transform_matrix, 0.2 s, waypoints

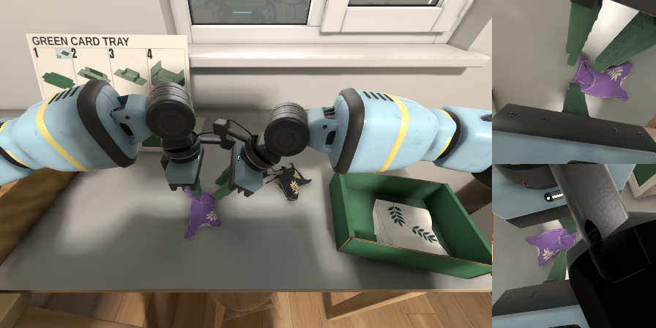R 499 58 809, 2 61 -79, 100 -1 2, 27. L 503 118 793, -1 0 -100, -100 -1 1, 0. Base. Head 0 46. Camera 238 0 1154, 70 0 -71, 0 -100 0
right matrix: -0.008 1.000 0.024 0.499 0.794 -0.008 0.608 0.058 0.608 0.024 -0.793 0.809; gripper: 0.027
left matrix: 0.009 -1.000 -0.005 0.503 -1.000 -0.009 0.001 0.118 -0.001 0.005 -1.000 0.793; gripper: 0.000
base: 0.000 0.000 0.000
head: -0.001 0.799

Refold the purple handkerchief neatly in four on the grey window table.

right matrix: -0.006 1.000 0.022 0.501 0.794 -0.009 0.608 0.065 0.608 0.021 -0.794 0.804
left matrix: 0.009 -1.000 -0.010 0.503 -1.000 -0.009 0.003 0.118 -0.003 0.010 -1.000 0.773
